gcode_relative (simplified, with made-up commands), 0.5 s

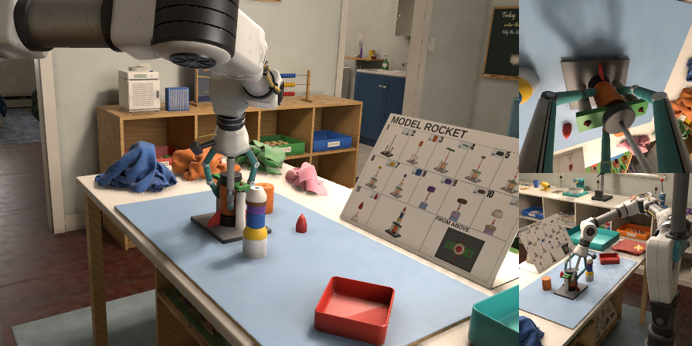R 565 -144 83, 21 31 -93, 47 80 38, 44, tips 0 -25 198, 26 15 199, -26 16 199. Camera -2 -1073 456, 55 79 -27, 83 -56 4

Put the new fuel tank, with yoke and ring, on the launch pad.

G91 G1 X0.2 Y-0.4 Z-0.8 A0.0 B0.0 C0.0 S29.6
M100 (thumb) 0.0 -8.9 2.3
M100 (index) 15.4 6.3 6.0
M100 (middle) -15.8 6.5 7.0
